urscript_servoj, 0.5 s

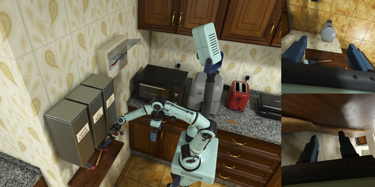R joints -23 71 2 46 17 28 -54, 614 210 919, 41 64 -65, -84 55 1, 48. L joints 18 -23 18 88 -13 108 -7, 181 282 1267, 0 0 -100, 0 100 0, 94. Torso joints 332. Camera -32 1081 2135, 30 -76 -58, -93 -37 1
servoj([-0.4070, 1.2389, 0.0390, 0.7997, 0.3030, 0.4880, -0.9339]) # right
rq_move(125) # right
servoj([0.3221, -0.4054, 0.3208, 1.5419, -0.2343, 1.8812, -0.1186]) # left
rq_move(0) # left
set_torso([0.332])

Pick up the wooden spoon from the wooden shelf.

servoj([-0.4159, 1.2720, 0.0309, 0.7448, 0.3002, 0.5051, -0.9205]) # right
